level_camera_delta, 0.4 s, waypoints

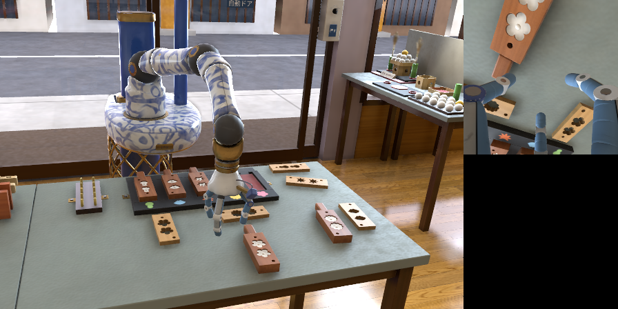R 10 605 1036, 0 100 1, -97 0 -25, 84, tips 0 -51 147, 43 25 147, -43 25 146. Base. Camera 664, 2 37 93, 100 -5 0

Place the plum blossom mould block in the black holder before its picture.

R501501499500500500501t500500500i500501500m500500500 B546530500
